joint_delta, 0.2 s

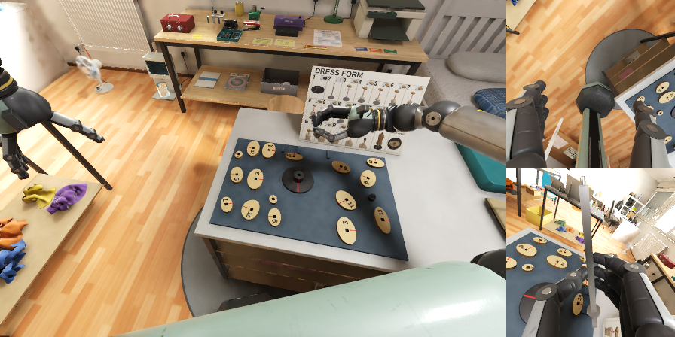R joints 53 76 -68 90 -24 47 113, 564 -307 237, 37 88 -29, 84 -18 52, 4, tips 0 -11 144, 23 10 146, 0 10 146, -23 10 147. L joints 139 46 -135 101 -79 30 -111, 495 343 332, 1 1 -100, 40 -92 0, 126, tips 0 76 145, 23 -74 147, 0 -74 147, -23 -74 147. Torso joints 739. Base. Camera 98 -15 682, 60 -11 -79, -19 -98 0

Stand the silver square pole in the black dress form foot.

R405507533524631523682496t500523488i500487494m500485494r500486494 B500500500
